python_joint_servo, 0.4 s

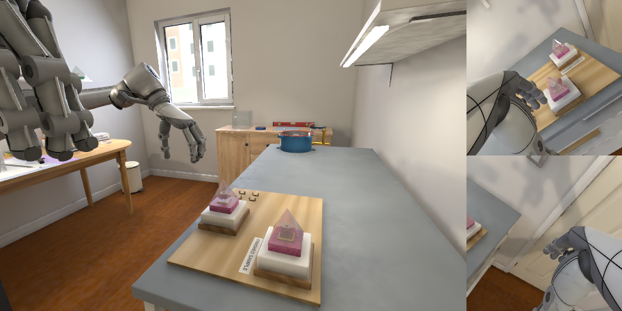R joints 95 39 -53 87 -114 98 -118, 645 -7 303, 0 0 -100, 100 0 0, 104, tips 9 -10 133, 25 112 135, 7 113 135, -11 113 131. L joints 9 98 -5 144 64 -68 66, 486 381 166, 0 0 -100, -100 -5 0, 79, tips 11 -3 134, 25 -98 136, 7 -98 135, -12 -99 131. Torso joints 672. Camera 878 -102 328, -41 87 -27, 91 42 -3
right.servo_j([1.665, 0.684, -0.924, 1.513, -1.998, 1.707, -2.066])
right.gripper.move(0.104)
right.move_thumb(0.009, -0.010, 0.133)
right.move_index(0.025, 0.112, 0.135)
right.move_middle(0.007, 0.113, 0.135)
right.move_ring(-0.011, 0.113, 0.131)
left.servo_j([0.158, 1.708, -0.085, 2.516, 1.119, -1.184, 1.156])
left.gripper.move(0.079)
left.move_thumb(0.011, -0.003, 0.134)
left.move_index(0.025, -0.098, 0.136)
left.move_middle(0.007, -0.098, 0.135)
left.move_ring(-0.012, -0.099, 0.131)
torso.move(0.672)

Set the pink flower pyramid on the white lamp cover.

finish()
